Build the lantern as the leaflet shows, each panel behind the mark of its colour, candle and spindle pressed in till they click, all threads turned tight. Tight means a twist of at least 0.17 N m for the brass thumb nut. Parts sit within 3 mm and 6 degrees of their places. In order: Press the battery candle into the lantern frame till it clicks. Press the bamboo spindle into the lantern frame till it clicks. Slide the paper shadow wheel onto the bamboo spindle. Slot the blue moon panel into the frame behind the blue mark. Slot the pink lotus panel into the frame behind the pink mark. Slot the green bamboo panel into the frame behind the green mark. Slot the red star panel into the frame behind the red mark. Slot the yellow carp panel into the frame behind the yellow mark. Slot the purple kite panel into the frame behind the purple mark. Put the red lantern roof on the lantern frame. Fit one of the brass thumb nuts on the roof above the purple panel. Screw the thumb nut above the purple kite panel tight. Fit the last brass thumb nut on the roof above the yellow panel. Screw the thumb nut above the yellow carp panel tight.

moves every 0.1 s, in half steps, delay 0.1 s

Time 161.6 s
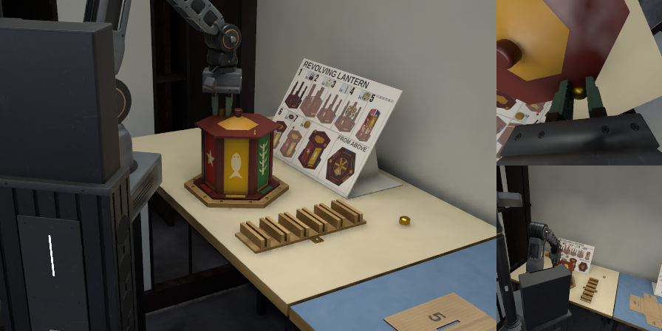C522 R482618632500600500401500516023e428518591

R502500500500556500500
hold
R502500500500506500504
hold
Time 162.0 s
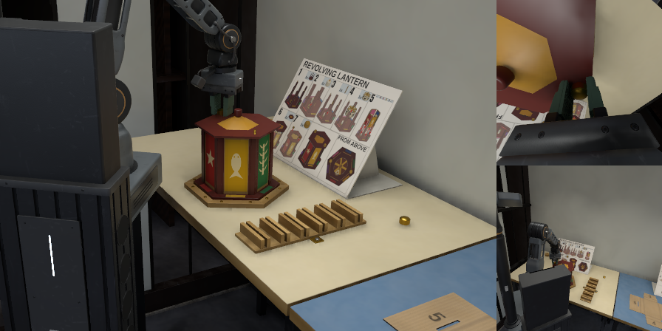C522 R482618632500600500408500539023e428518591

hold
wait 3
R502500500500502500522
hold
hold
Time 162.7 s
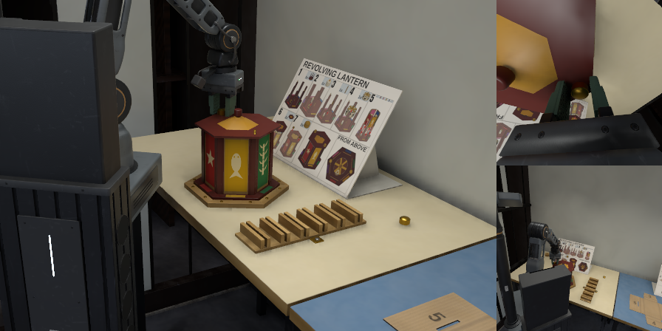C522 R482618632500600500408500540041e428518591

hold
R500484500500498500500
R500454500498494500500
R511428492494484501500
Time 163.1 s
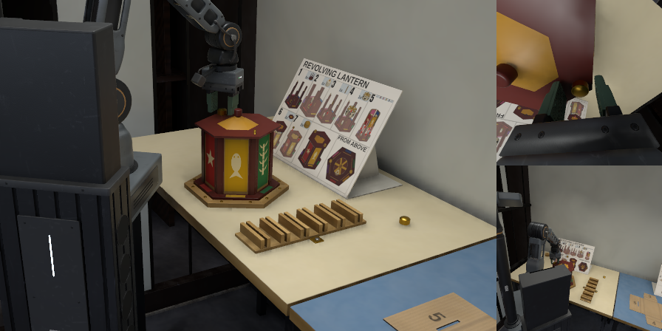C522 R482614632500600500408500538045e426517589

R529418481490468502500
R557436466488458502500
R581474453488458502500
R592510447488462502500
